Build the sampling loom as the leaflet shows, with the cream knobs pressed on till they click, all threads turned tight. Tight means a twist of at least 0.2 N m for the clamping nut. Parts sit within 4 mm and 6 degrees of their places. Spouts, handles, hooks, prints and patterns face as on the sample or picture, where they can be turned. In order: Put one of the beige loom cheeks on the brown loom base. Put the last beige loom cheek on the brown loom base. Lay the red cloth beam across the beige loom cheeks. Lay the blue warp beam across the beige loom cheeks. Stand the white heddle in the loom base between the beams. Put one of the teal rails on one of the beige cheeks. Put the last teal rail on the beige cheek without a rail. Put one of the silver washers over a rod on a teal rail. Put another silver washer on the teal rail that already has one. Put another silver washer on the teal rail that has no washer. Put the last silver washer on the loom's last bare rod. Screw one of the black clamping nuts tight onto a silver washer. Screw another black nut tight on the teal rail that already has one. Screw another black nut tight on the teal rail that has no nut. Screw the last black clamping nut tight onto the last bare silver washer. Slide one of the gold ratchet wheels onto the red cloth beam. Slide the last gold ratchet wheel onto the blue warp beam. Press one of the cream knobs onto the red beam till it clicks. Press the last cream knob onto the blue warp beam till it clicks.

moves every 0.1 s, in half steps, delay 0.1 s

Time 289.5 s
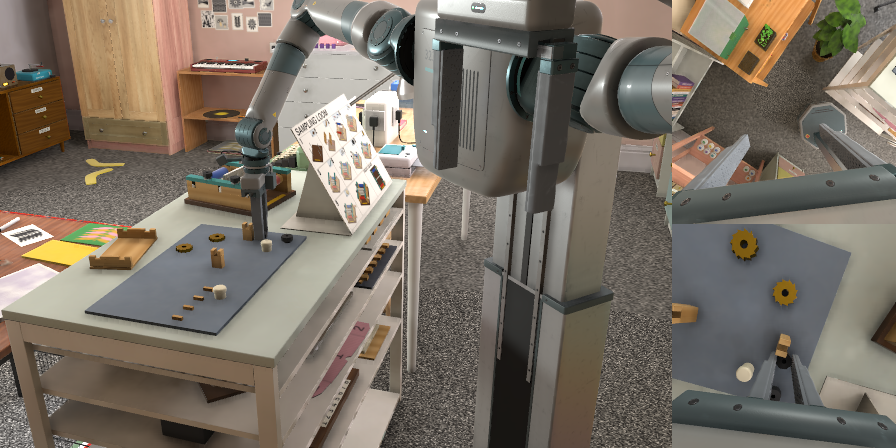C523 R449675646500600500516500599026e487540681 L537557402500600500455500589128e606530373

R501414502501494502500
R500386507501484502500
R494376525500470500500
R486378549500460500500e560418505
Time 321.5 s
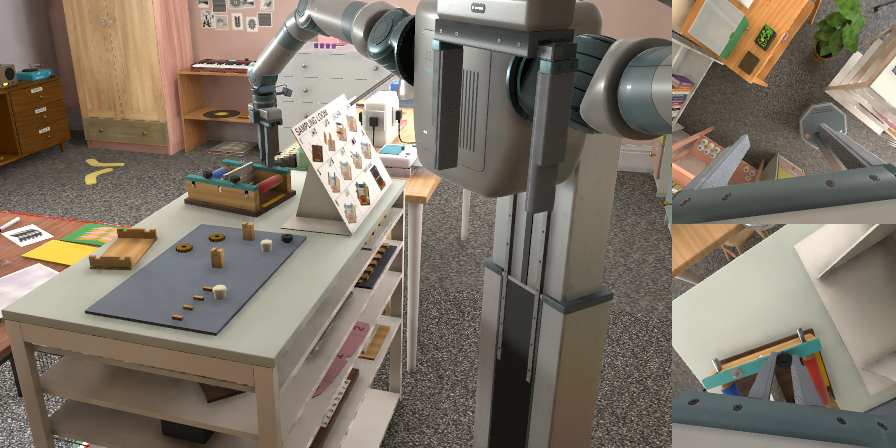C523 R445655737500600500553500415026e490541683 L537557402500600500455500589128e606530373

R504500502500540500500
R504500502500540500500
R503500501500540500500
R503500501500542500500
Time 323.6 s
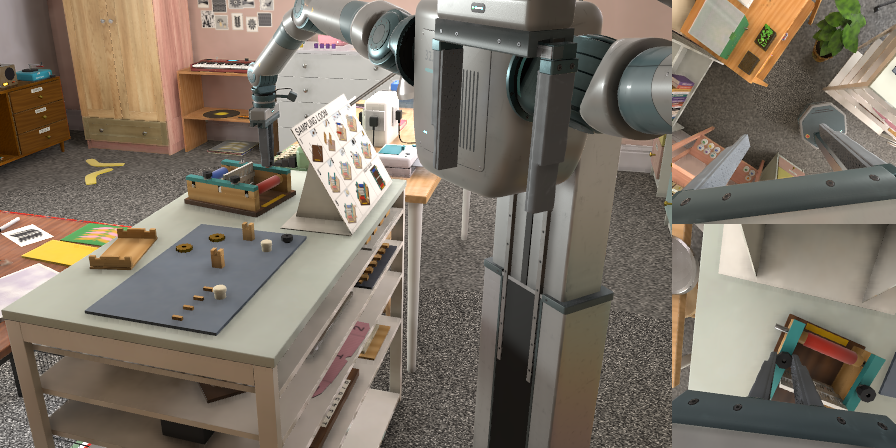C523 R445655737500600500475500403026e488540682 L537557402500600500455500589128e606530373

hold
hold
hold
hold
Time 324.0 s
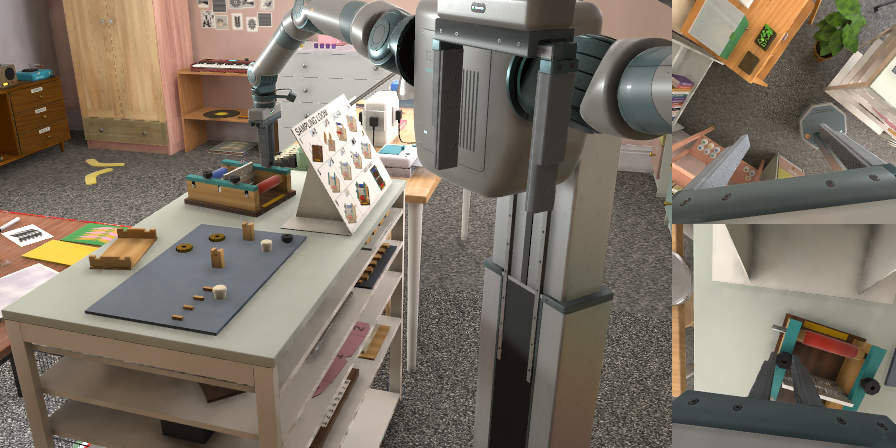C523 R445655737500600500467500405026e488540681 L537557402500600500455500589128e606530373

R503500501500458500512
R503500501500414500500
R504500500500376500500
R502498499500360500500e515504505
R503498498500356500500
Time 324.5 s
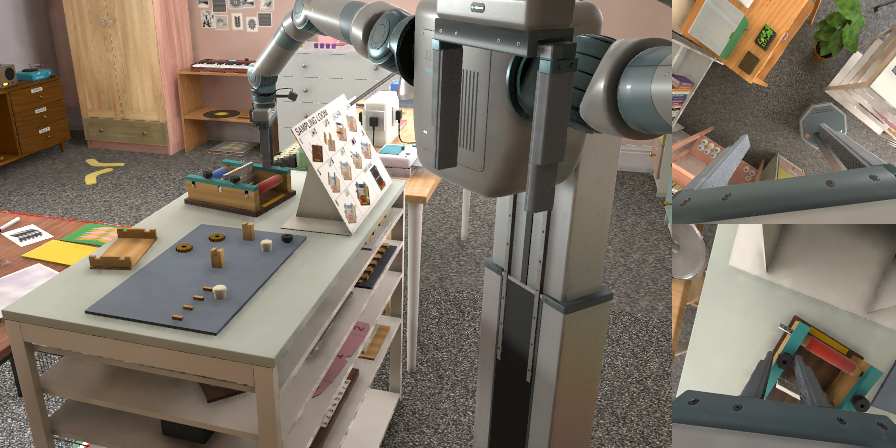C523 R445656737500600500499500400038e488541682 L537557402500600500455500589128e606530373

R503496498500354500500
R504498500500354500500
R503496501500352500500
R503498501500352500500
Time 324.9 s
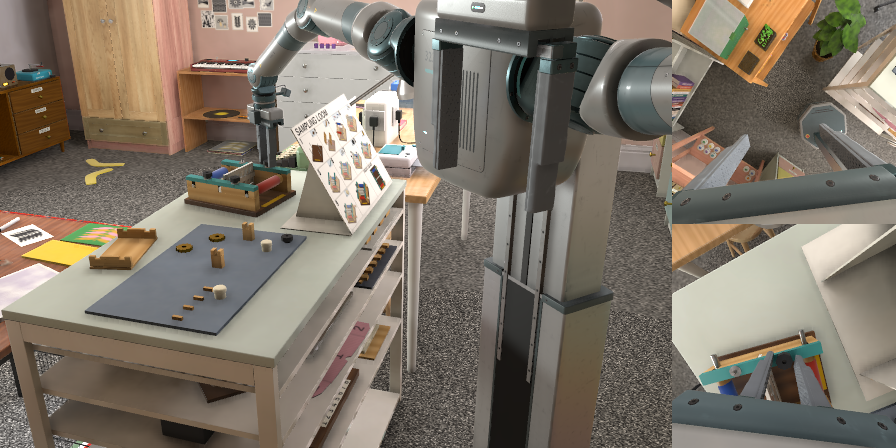C523 R445656737500600499568500427038e490541683 L537557402500600500455500589128e606530373

R502498499500352500500
R504498500501354502500
R502498499501354502500
R502496499501354502500e514504508
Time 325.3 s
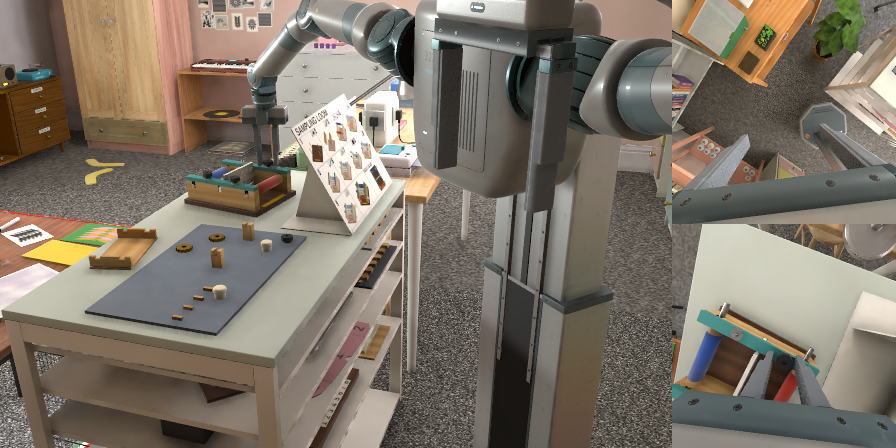C523 R445656737500600499600500495038e491542683 L536557402500600500455500589128e606530373

R502498499500352500500
R502498499500352500500
R503498501500358500500
R504498500500390500500
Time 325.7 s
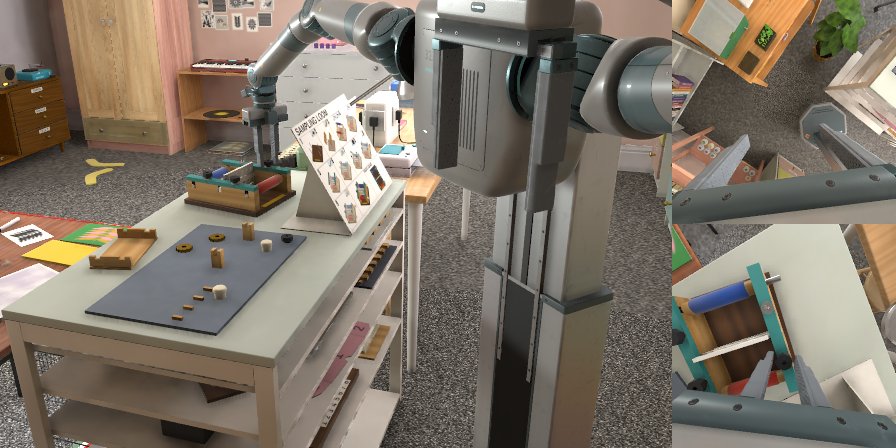C523 R445656737500600500575500566038e493543684 L537557402500600500455500589128e606530373

R503496498500430500462
R503496498500474500500
R502498499500508500500
R502498499500528500500
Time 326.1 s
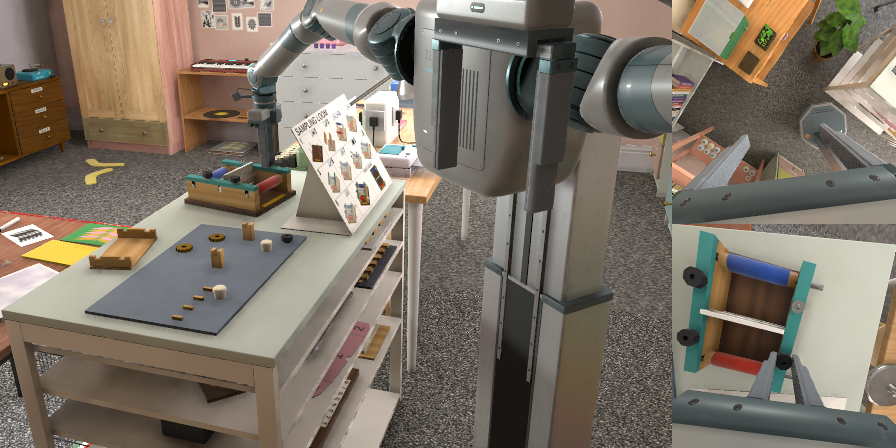C523 R445656737500600500536500593027e494543684 L537557402500600500455500589128e606530373

R502500499500538500500
R502500499500540500500
R502502499500542500500
R502502499500542500500
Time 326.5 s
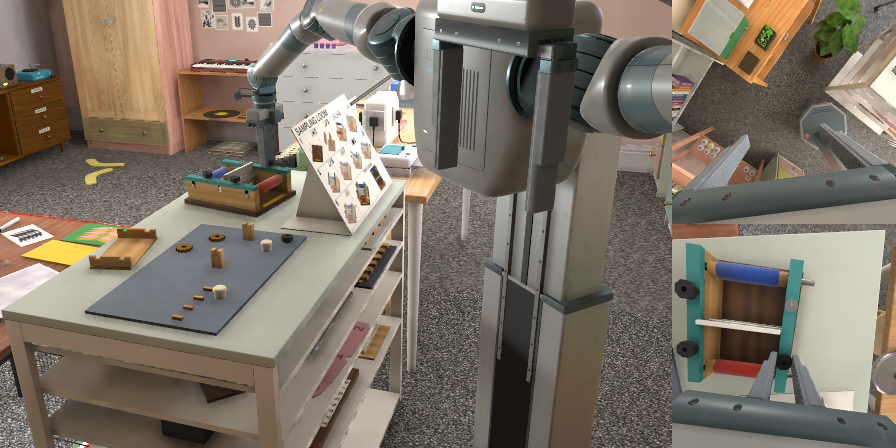C523 R445656737500600500551500586027e493543684 L537557402500600500455500589128e606530373

R502502499500542500500
R502502499500542500500
R502502499500542500500
R502502499500542500500
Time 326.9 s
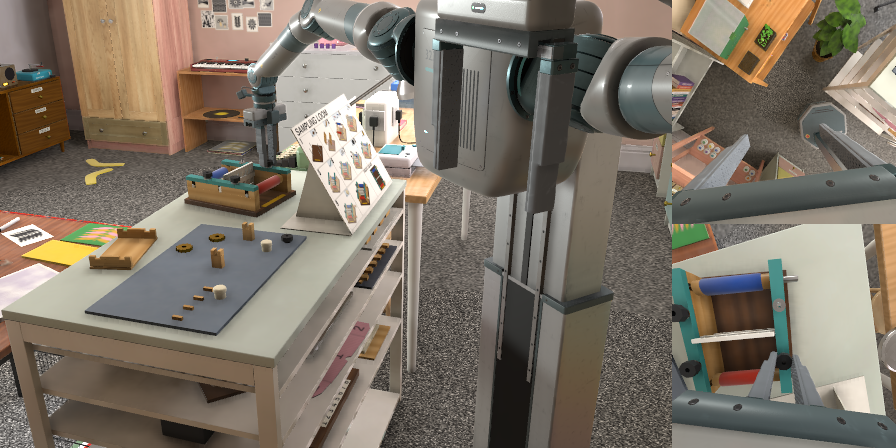C523 R445656737500600500568500573027e492543684 L537557402500600500455500589128e606530373

R502502499500542500500
R502502499500542500500
R502502499500542500500
R502502499500542500500e506504501
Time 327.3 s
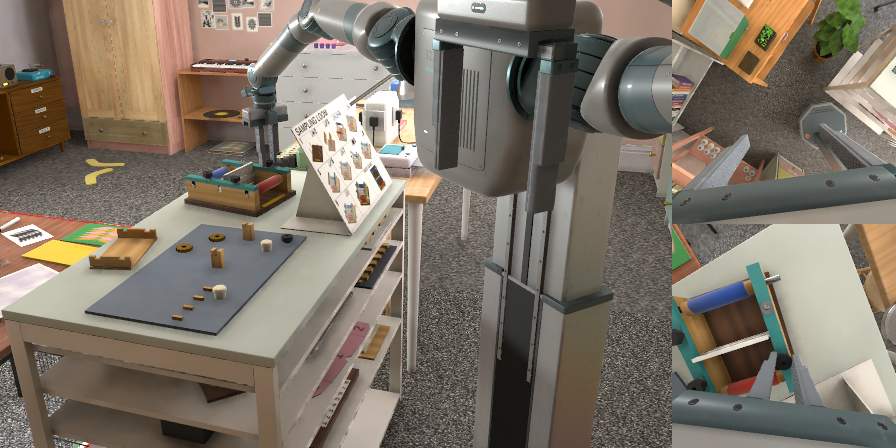C523 R445656737500600500583500556027e492543683 L537557402500600500455500589128e606530373

R502502499500542500500
R502502499500542500500
R502502499500542500500
R502502499500542500500
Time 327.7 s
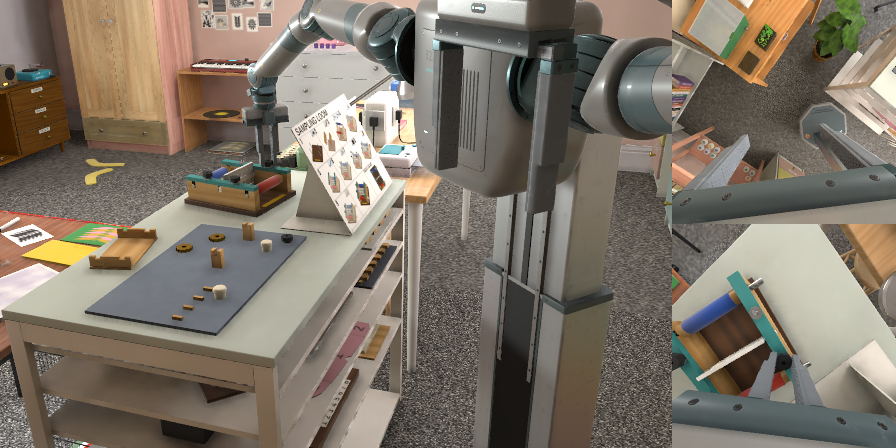C523 R445656737500600500593500537027e492543684 L537557402500600500455500589128e606530373

R502502499500542500500
R502502499500542500500
R502502499500542500500
R502502499500542500500
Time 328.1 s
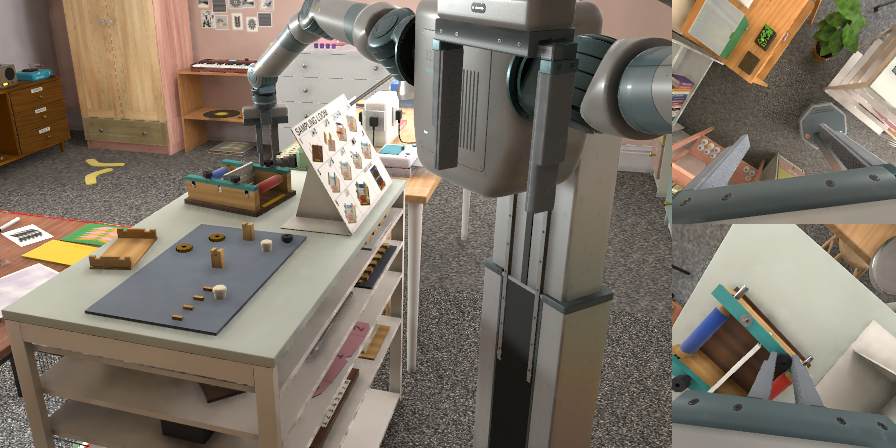C523 R445656737500600500599500516027e492543683 L537557402500600500455500589128e606530373

R502502499500542500500
R502502499500542500500
R502502499500542500500
R502502499500542500500
